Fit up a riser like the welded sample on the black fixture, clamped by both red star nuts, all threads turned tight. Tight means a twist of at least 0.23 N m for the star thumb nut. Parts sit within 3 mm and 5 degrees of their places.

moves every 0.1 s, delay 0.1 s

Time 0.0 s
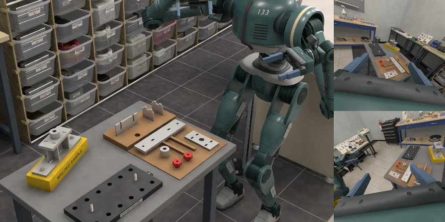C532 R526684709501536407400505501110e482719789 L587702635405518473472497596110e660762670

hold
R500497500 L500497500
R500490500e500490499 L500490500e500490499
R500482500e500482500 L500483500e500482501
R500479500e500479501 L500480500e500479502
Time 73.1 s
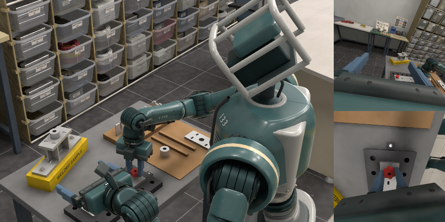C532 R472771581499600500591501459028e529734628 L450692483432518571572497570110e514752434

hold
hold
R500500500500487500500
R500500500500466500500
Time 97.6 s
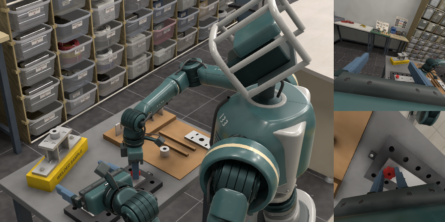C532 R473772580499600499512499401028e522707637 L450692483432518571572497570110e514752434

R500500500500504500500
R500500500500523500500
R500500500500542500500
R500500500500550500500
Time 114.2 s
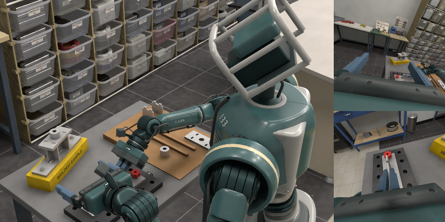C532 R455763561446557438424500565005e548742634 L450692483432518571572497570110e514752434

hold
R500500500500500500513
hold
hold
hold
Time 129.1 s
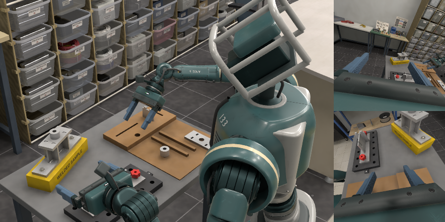C532 R470753631450564442424499565076e572719655 L450692483432518571572497569110e514752434

R513502549
R514503549
R513504549
R513505549
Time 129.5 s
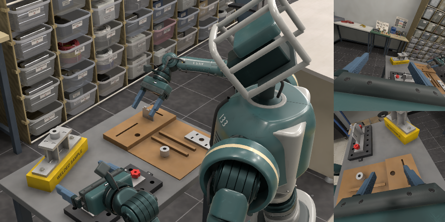C532 R476754653449564442424499565076e574717656 L450692483432518571572497569110e514752434

R512506546
R511506541501501499500
R508508532
R506508523
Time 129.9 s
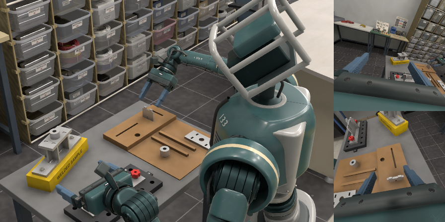C532 R481756673449564443425499566076e568717656 L450692483432518571572497570110e514752434

R503506511
hold
hold
hold
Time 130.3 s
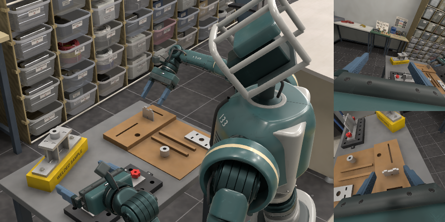C532 R482758677449565443425499566076e563717655 L450692483432518571572497570110e514752434

R496505496500500500492
R493510493
R493512492
R495513494
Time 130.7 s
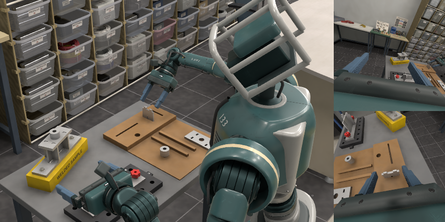C532 R480761675449565443425499566068e563718655 L450692483432518571572497570110e514752434

R496513496500499500500
R498513498
R498511498
R499510498
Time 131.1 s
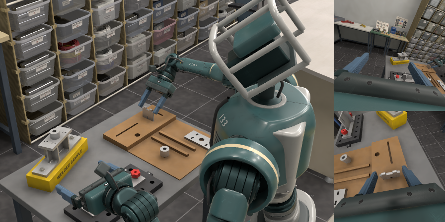C532 R479767673450565443424499565068e560720653 L450692483432518571572497570110e514752434

R499507499
hold
R500500500
hold
R500500500500500500460
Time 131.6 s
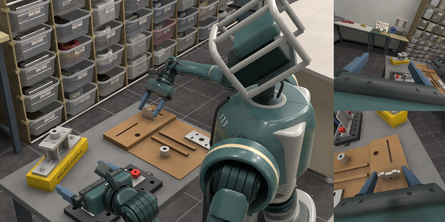C532 R478769673450565443424499565068e559721653 L450692483432518571572497570110e514752434

R500500500500500500460
R500500500500500500460
R500500500500500500460
R500500500500500500490
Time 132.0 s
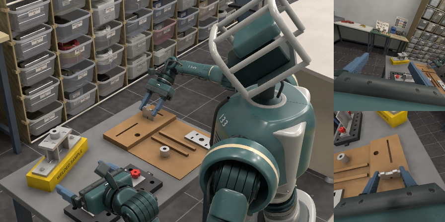C532 R478769673450565443424499565055e559721653 L450692483432518571572497570110e514752434

R500500500500500500490
R500500500500500500490
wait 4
R500493500
R500486500
R500482499
R499481496
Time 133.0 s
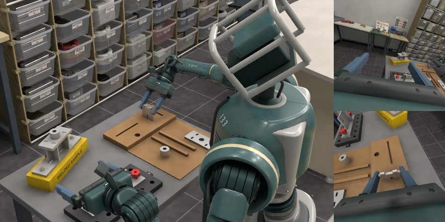C532 R478766673450565443424499565055e561720653 L450692483432518571572497570110e514752434

R497482484
R494483470
R493484459
R493485454
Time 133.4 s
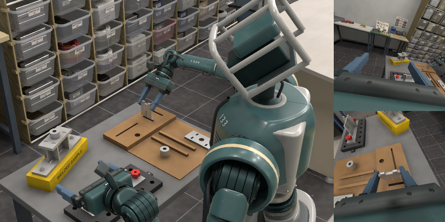C532 R477758665450565443424499565055e567718655 L450692483432518571572497569110e514752434

R492487452
R491488451
R492488451
R492489451
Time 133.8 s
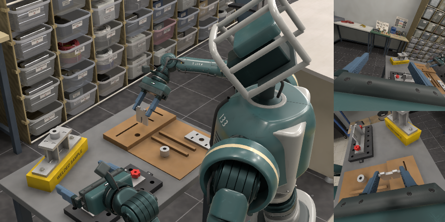C532 R474752644450565443424499565055e574717656 L450692483432518571572497570110e514752434

R491489451
R491489451
R492490451
R492491451
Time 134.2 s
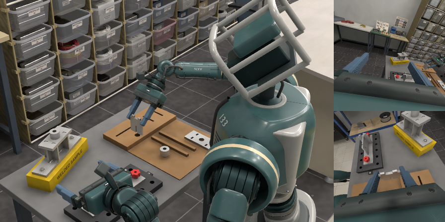C532 R470748622450565443424499565055e573718656 L450692483432518571572497570110e514752434

R491491451
R491492451
R492493450
R492494450
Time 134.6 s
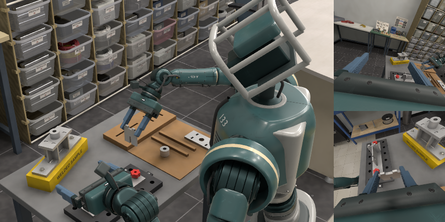C532 R466744600450565443424500565055e565721654 L450692483432518571572497570110e514752434

R492496451
R492498453
R494500460
R495503468
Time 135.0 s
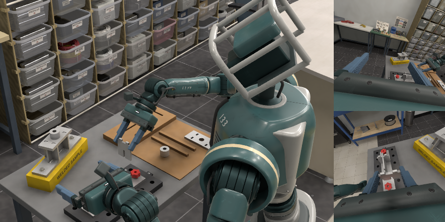C532 R463742578450565443424500565055e552726648 L450692483432518571572497570110e514752434

R497506478
R498508486
R499506493
hold
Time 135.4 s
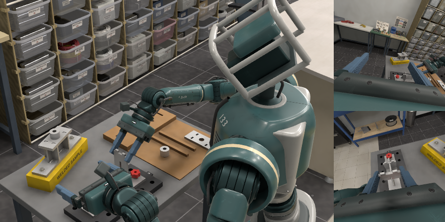C532 R461745568450565443424500565055e546730643 L450692483432518571572497570110e514752434

hold
hold
R500505501
R500510501
R500512500
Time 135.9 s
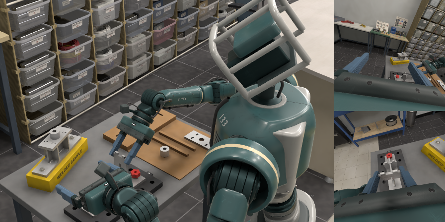C532 R461746567450565443424500565055e546731643 L450692483432518571572497570110e514752434

R500512500
R500512500
R500511500
R501510500
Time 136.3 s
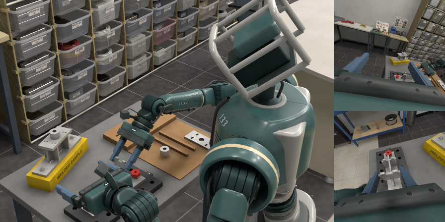C532 R461751567450565443424500565055e548733642 L450692483432518571572497570110e514752434

R501509500
R500506501
R500504501
R500503500
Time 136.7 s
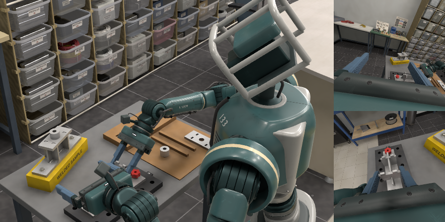C532 R461755567450565442424500565055e549734642 L450692483432518571572497570110e514752434

R500503500
hold
hold
hold
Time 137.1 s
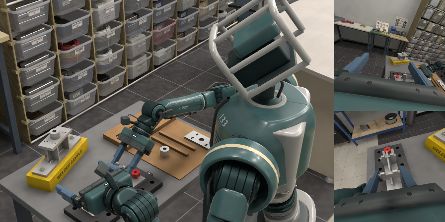C532 R461756567450565443424500565055e549734642 L450692483432518571572497570110e514752434

R500503500
R500507500
R500509500
R500509500
R500509500
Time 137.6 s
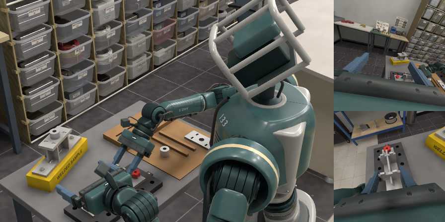C532 R461759567450565443424500565055e549735641 L450692483432518571572497570110e514752434

R500508501
R500506501
R501504500
R501502500
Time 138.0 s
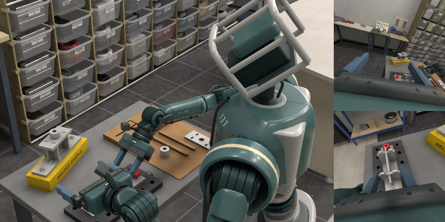C532 R461762567450565442424500565055e550736641 L450692483432518571572497570110e514752434

hold
hold
R500501500501500500513
hold
hold
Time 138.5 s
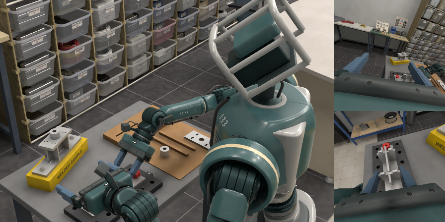C532 R461763567450565443424499565055e550736641 L450692483432518571572497570110e514752434

R500500500
hold
hold
R500492500
R500485501
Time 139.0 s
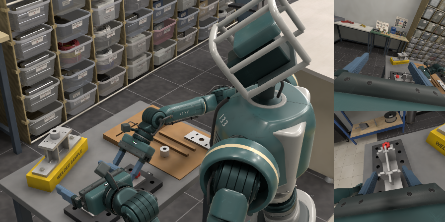C532 R461763567450565443424499565068e550736641 L450692483432518571572497570110e514752434

R502481503
R504479505
R506480507
R507485509
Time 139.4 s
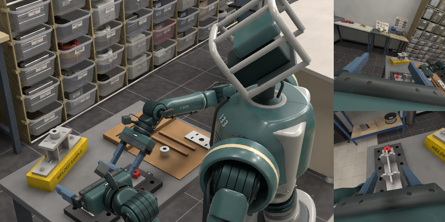C532 R462755569450565443424499565068e550733643 L450692483432518571572497570110e514752434

R504491506
hold
hold
hold
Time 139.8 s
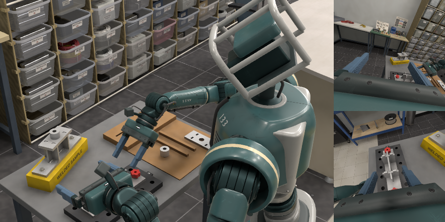C532 R464751571450565443424499565068e551731645 L450692483432518571572497570110e514752434

hold
B499503498
B497509493
R501500499 B496515488
B495520485
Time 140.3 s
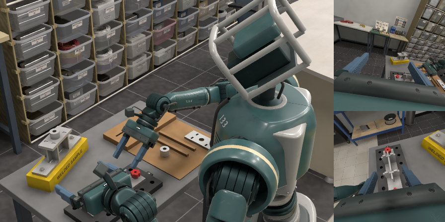C532 R465751570449565444425499566068e552731643 L449692482433518572573497569110e513752433

B494525481
B492529478
B491532476
B491534474
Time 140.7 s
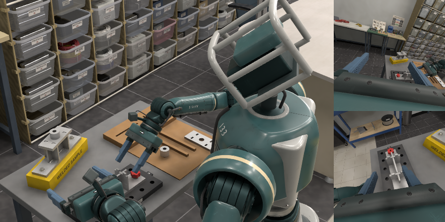C532 R467751564446565447429499571068e559731633 L446692477438518576577497564110e507752425

B492535473
B492534474
B492532476
B492529478
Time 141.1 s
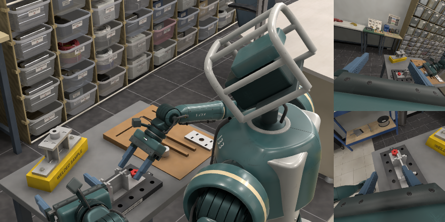C532 R469751557442565452435499576068e566731618 L441693471444518581582497557110e498752415

B493526480
B494521483
B496516487
B498510492
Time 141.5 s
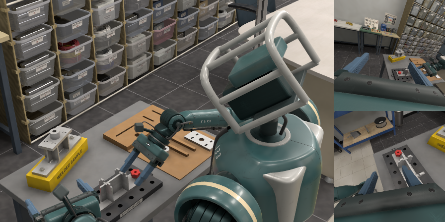C532 R470751551439565455440499580068e571731606 L437693468449518584585497553110e491752407

hold
hold
hold
hold
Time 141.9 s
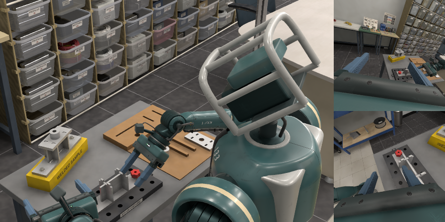C532 R470751551439565456441499581068e572731603 L437692468450518584585497552110e489752406

hold
R505497508499504502508
R511495517497508504500
R517498526496511506500
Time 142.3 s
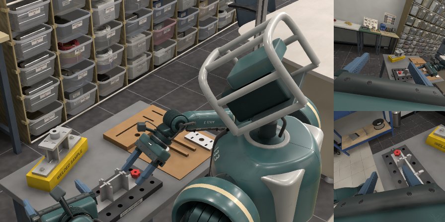C532 R472750553436563457444499583073e574731604 L436693468450518584585497552110e489752406

R521501532497514507500
R523503534497515507500
R523504535497516506500
R524505536498516505500
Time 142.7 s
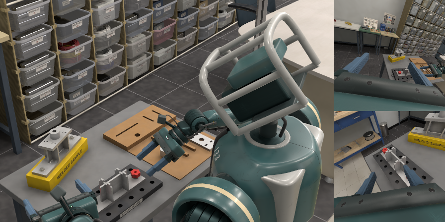C532 R481751567422554470463499593076e594726606 L437692468450518584586497552110e489752406

R525506537499516505500
R525507537499516504500
R525508536500516503500
R524507534500515503500
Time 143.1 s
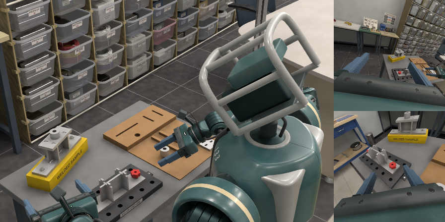C532 R492753584413548489487499599076e611717604 L437692468450518584586497552110e489752406

R522507532500514502500e523489491
R522509532500514501500
R524510535500516500500e525511479
R527511537500517499500e527522471
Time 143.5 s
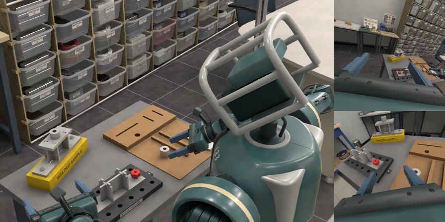C532 R502757598411546508509499600076e622712600 L437692468450518584586497552110e489752406

R529511538500517498500e524528466
R529512539499517497500e519532464
R529513538498517496500e513532465
R528513536498517496500e507529469
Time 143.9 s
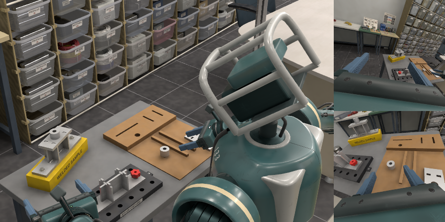C532 R515761615418549530534500594076e633722587 L437692468450518584585497552110e489752406

R528514535498517495500
R527514534497516495500
R526514533496515495500
R523514528496514495500e497506498
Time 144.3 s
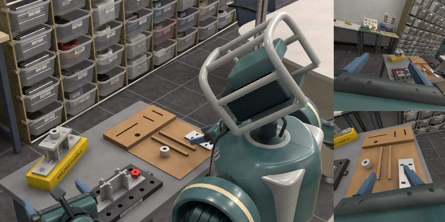C532 R527767631431556546556500583076e635731577 L437692468450518584585497552110e489752406

R518514521497511495500
R512511514498508496500
R506506506
hold
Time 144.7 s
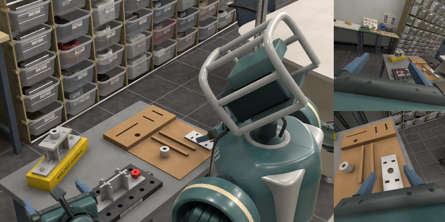C532 R534773639442562553567500574076e633734576 L437692468450518584585497552110e489752406

hold
R496503503500500500492
R492507506
R491509507
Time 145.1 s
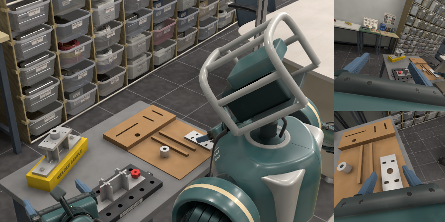C532 R533774640442562553568500574068e633734576 L437692467450518584585497552110e489752406

R492510506
R495510504
R498510502
R499506500
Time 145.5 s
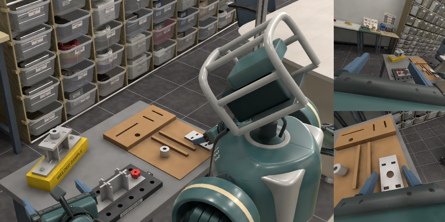C532 R530778643442562553568500574068e629737578 L437692468450518584585497552110e489752406

hold
R500500500
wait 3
R500500500500500500460
R500500500500500500460
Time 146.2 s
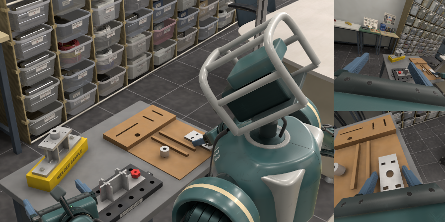C532 R530779643442562553568500574068e628738578 L437692468450518584585497552110e489752406

R500500500500500500460
R500500500500500500460
R500500500499500500490
R500500500499500500490
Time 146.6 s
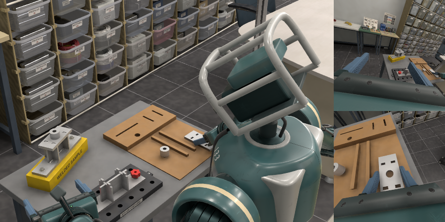C532 R530779643442562553568500574055e628738578 L437692468450518584585497552110e489752406

R500500500500500500490
hold
hold
hold
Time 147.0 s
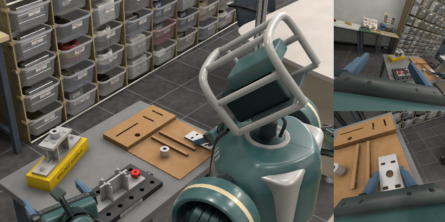C532 R530779643442562553568500574055e628738578 L437692468450518584585497552110e489752406

hold
R500493500
R498485498500499500500e503490507
R490481491500494500500
R481481482500488500500
